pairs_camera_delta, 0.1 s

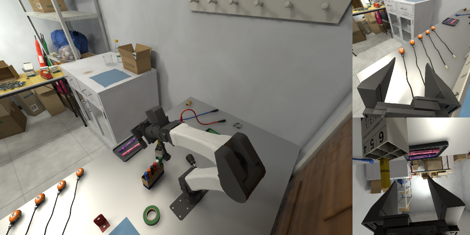R -139 98 728, -62 7 78, -62 57 -55, 75. L -592 428 338, -3 -34 94, 98 18 10, 75. Camera 655, 0 -77 -64

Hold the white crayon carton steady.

noop
